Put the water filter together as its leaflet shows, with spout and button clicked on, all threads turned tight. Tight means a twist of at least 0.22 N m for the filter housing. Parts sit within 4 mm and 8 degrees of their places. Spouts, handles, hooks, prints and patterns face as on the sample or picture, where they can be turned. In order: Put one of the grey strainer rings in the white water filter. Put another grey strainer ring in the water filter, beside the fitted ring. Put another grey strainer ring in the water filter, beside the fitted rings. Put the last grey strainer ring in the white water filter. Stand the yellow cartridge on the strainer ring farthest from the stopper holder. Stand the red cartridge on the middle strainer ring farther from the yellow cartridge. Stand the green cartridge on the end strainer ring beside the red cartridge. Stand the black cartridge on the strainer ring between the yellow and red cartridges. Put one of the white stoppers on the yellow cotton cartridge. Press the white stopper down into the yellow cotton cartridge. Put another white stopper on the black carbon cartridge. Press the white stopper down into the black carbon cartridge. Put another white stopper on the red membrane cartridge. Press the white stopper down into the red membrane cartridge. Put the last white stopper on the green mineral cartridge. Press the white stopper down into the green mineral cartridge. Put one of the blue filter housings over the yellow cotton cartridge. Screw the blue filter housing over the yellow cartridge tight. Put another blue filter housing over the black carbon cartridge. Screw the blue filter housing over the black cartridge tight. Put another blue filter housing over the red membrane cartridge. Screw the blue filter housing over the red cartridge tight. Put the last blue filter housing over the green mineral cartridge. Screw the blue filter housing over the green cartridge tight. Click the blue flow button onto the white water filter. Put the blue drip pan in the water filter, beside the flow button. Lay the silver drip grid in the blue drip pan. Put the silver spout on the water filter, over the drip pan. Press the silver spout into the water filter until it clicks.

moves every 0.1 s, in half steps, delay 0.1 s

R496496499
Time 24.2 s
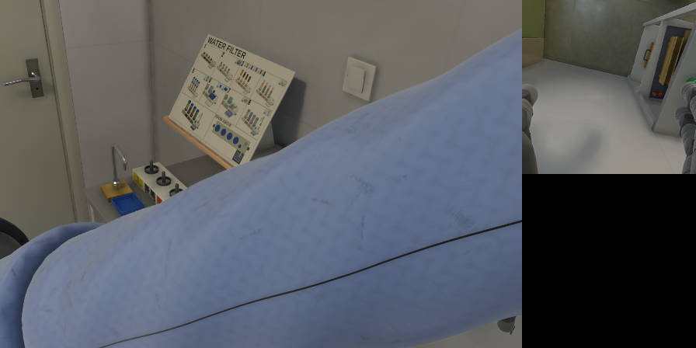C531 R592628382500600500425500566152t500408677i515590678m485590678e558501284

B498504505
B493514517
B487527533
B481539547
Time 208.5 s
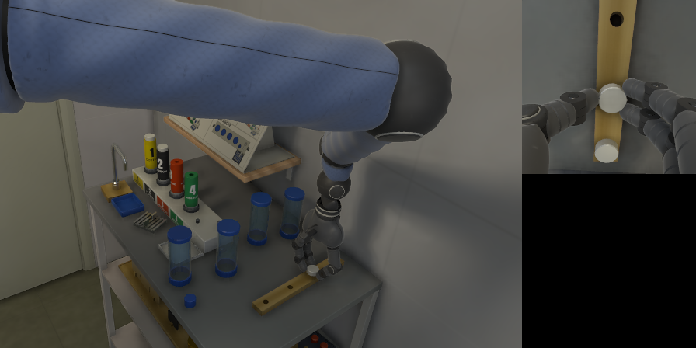C531 R555696465499600502434498575023t500478676i515524678m485523678e546544376

R484460502
R469448504500498500500t500507498i500493498m500495499
R446436510500496500500t500508498
R429432516500496500500i500492498m500495499e501470504
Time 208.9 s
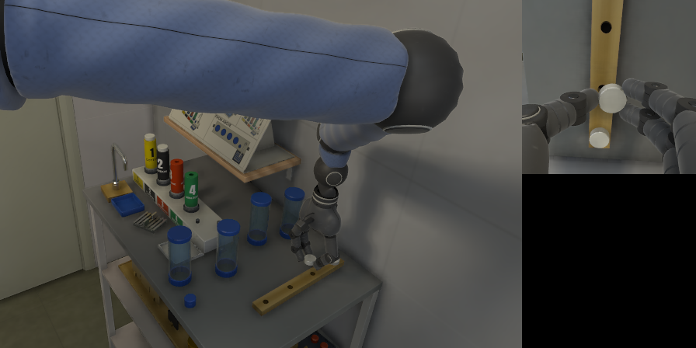C531 R551688466499600502434498575022t500478676i515523678m485523678e547540374

R414432522498496500500t500509497m500494498
R407436525498496500500
R405440528498496500500
R407444529500496502500e491482535
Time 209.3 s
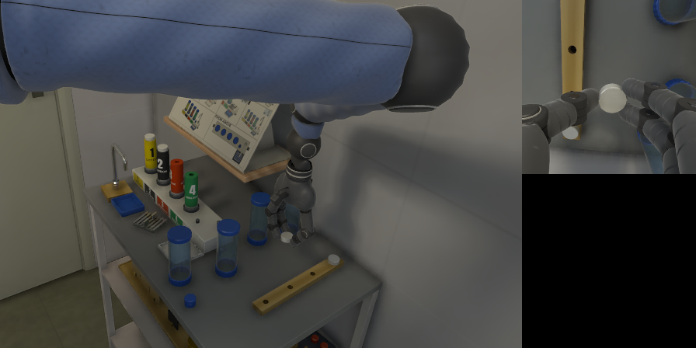C531 R533674471499600502431498573022t500478676i515523678m485523677e547534375

R406448535500496502500e487482545
R405452541e484488552
R404460547498498500500e479494562
R407462553500498500500e475494571
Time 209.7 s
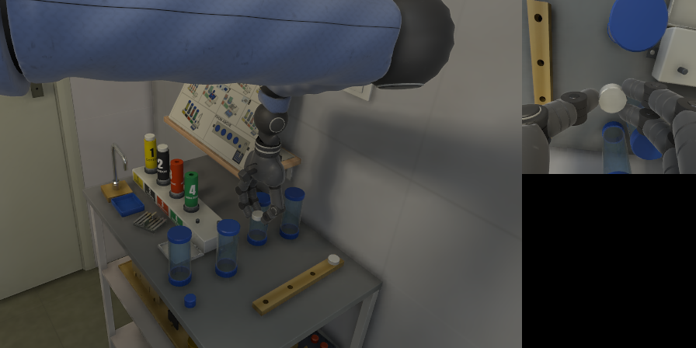C531 R514664479499600502430498571022t500478676i515523678m485523677e545530383

R408468559e469492574
R412472560e466498578
R415470568500498502500e462498579
R417478569e457500585
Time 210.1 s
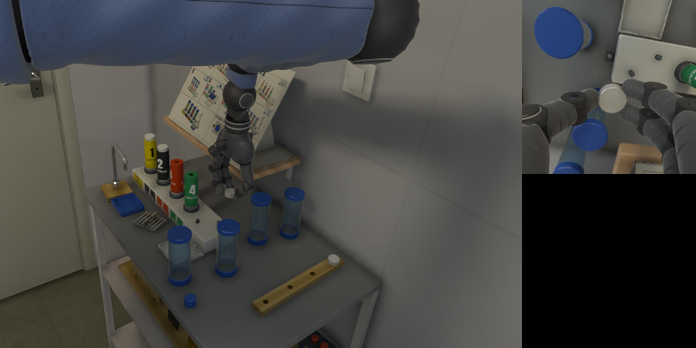C531 R495658491499600502429498571022t500478676i515523678m485523677e539527398

R420472575500500500500
R420474575
R422478577500502500500
R424478578
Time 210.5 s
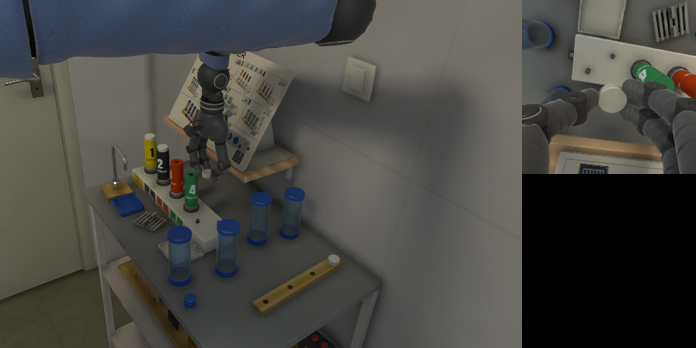C531 R479654507498600501429498570022t500478676i515523678m485523677e529527416

R422480577502502500500
R422482577
R429484572502502498500
R436484563
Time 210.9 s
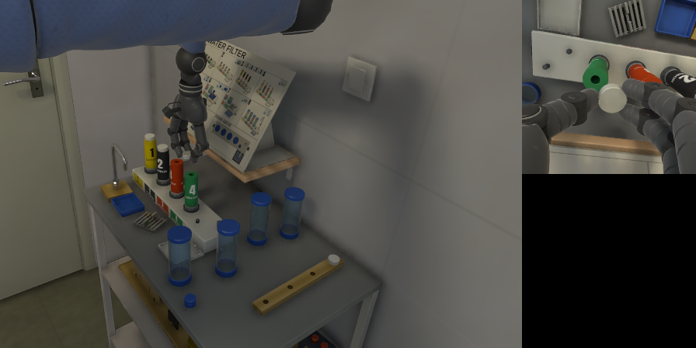C531 R463650524498600502430497571022t500478676i515523678m485523677e516528432

R453486548
R469490530500500500500e464490535
R484494514
hold
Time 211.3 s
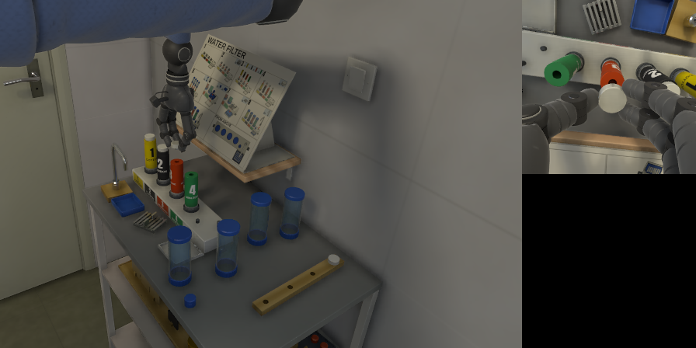C531 R454648534499600502430498572022t500478676i515523678m485523677e506527442

R498496498
hold
Ri500491497m500495499
hold
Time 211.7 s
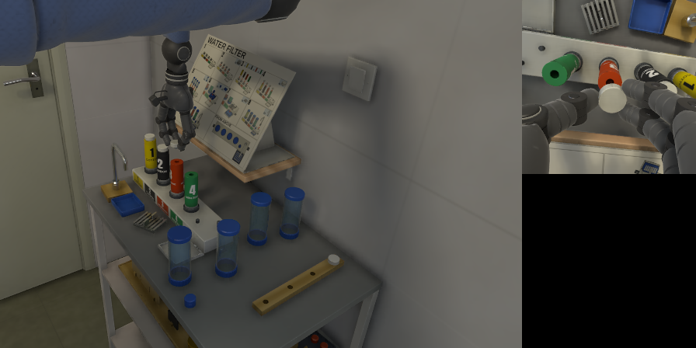C531 R454648534499600502430498572022t500478676i515523678m485523677e506526443

R498510500t500519492i500483494m500487496
R498530500t500531485i500474490m500477491
R500540500i500474489m500477491
R498534500t500531485i500473489m500477491
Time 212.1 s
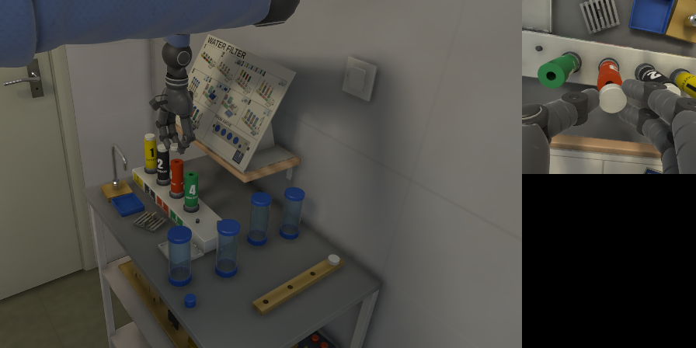C531 R454652534499600502430498572020t500480676i515523677m485522677e505528443

R498524500t500531484m500476491
R496520497t500532483i500472488m500476490
R496518497m500475490
R496518497
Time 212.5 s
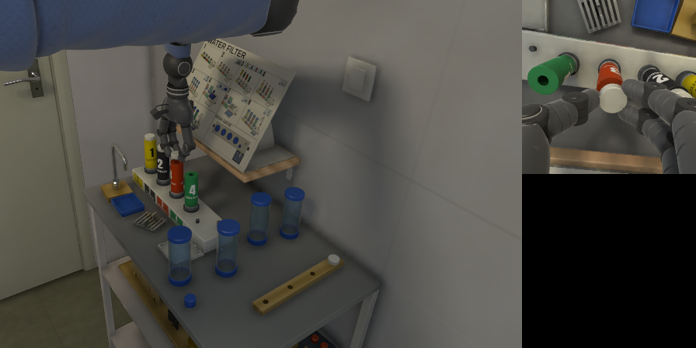C531 R455658534499600502430498572019t500480676i515523677m485521677e504532444

R498512500t500517493i500485495m500487496
R498506500500502500500t500500501i500499500m500499500
Rt500498500i500501500m500501500
Rt500498500i500503500m500503500
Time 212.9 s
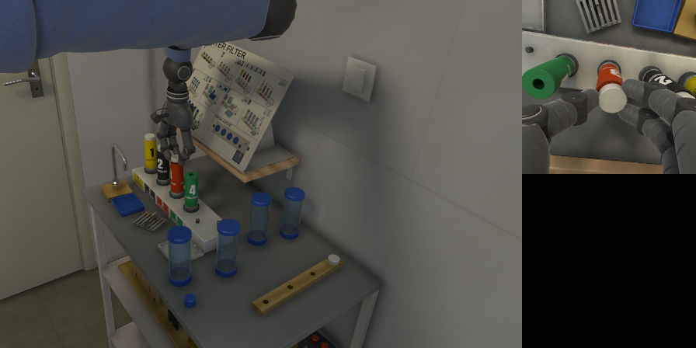C531 R454661534498600502431498572022t500478677i515523678m485522678e504534444

R498490498t500497499i500504500m500504500
R496474497500502498500t500492500i500507500m500508500e497484504
R493464503t500491500i500507500
R486464510t500494500i500503500m500504500
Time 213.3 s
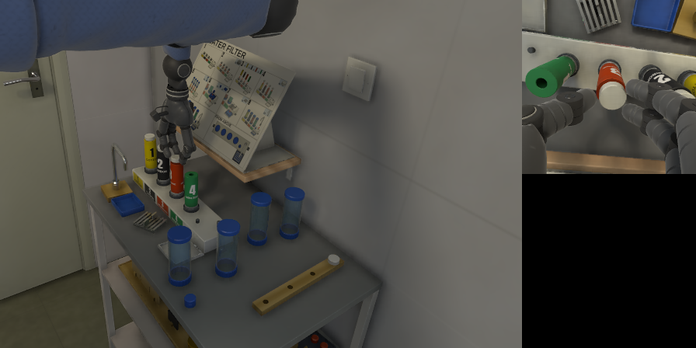C531 R454658534499600502432498573034t500472676i515529678m485528678e504533444

R477476517498500500500
R467488530498500498500
R469504530498500498500
R479514519
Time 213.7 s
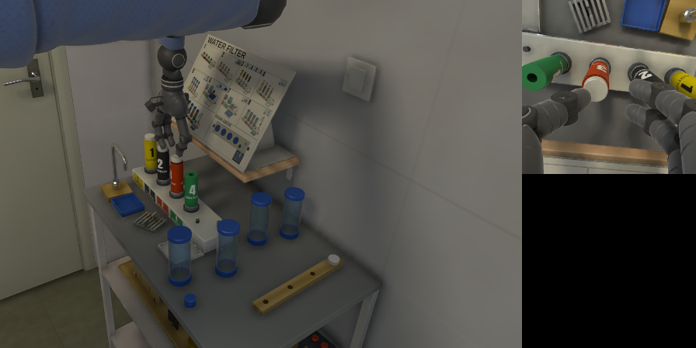C531 R450654539500600501432499573040t500468676i515531678m485531678e500530448

R491520507
R496522499
R499524496
R498526498500500500500t500499501
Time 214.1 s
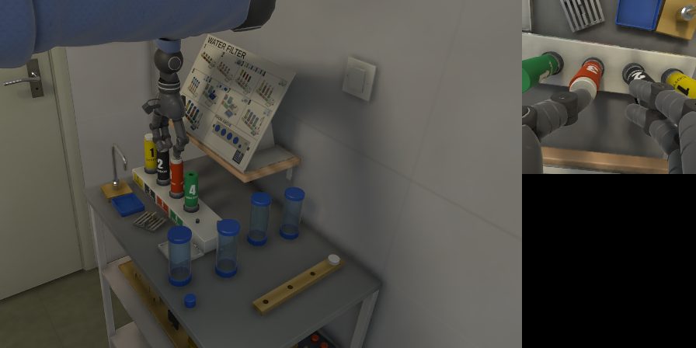C531 R448658541500600500432500573039t500469675i515531678m485531678e496533451

R496530499t500498502
Rt500497503
hold
hold
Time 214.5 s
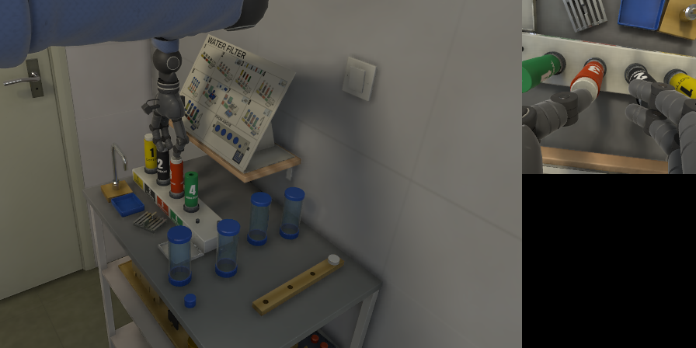C531 R448658541502600498432503573039t500469675i515531678m485531678e493533453

Rt500497503
R497518495t500495503i500502500m500502500
R497500495t500494504e523498483
R499484496
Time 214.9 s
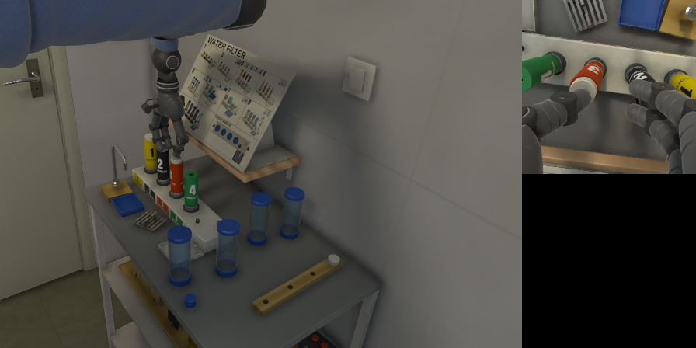C531 R448658541502600498432503573041t500468676i515531678m485531678e492533453

R501472492t500495502
R511466479504498503500t500498500
R524470463t500502498
R542480446502496500500t500503498
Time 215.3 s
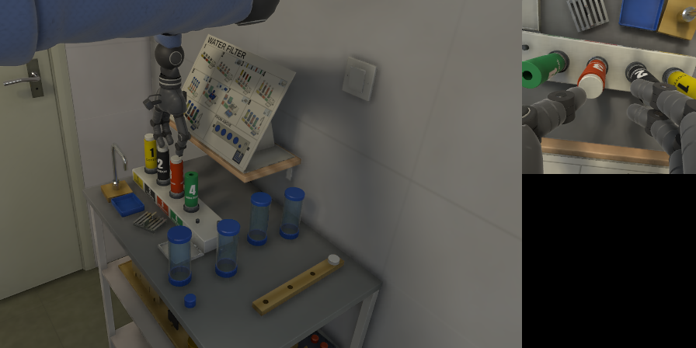C531 R450653539501600500431501573047t500463678i515533678m485532678e497530450

R559488432
R572492422500496500500e573490430
R575496416500496500500e574490426
R575498416500496498500e570494425
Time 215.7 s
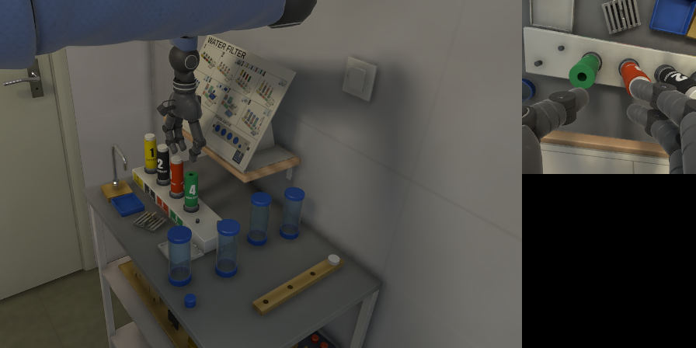C531 R464651524501600501429500571044t500466677i515533678m485532678e511527438

R575498418500496498500e566496423
R575502416500496500500e565498417
R577504418500496500500e561498416
R579506419500496498500
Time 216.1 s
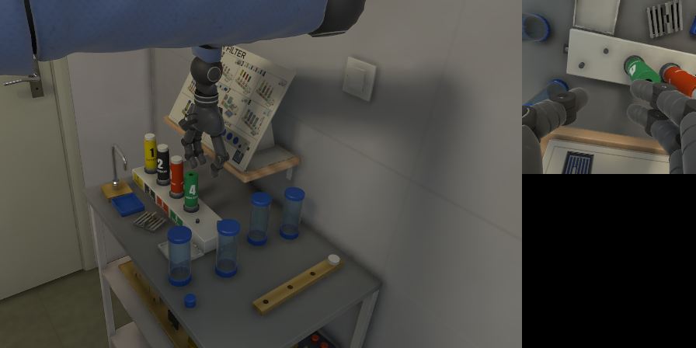C531 R480652507501600502427499569044t500466677i515533678m485532678e526525420

R580506421
R584510425500498498500
R587512432e543504417
R590516438e535504424
